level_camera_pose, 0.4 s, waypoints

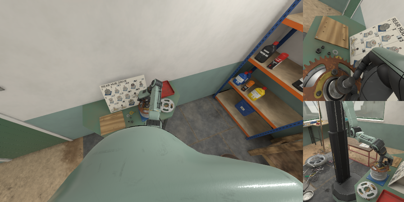R -63 848 525, 8 100 -1, -99 8 12, 4, tips 23 39 129, 24 73 131, 8 51 88, -13 48 79. Base. Head -14 58. Camera 993, 0 84 53, 100 0 0
R484712381508600499401508512004t500500500i500500500m500500500r500500500 B500500500 E500500

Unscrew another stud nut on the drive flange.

R484712381508600499401508511001t500504500i501496500m500501501
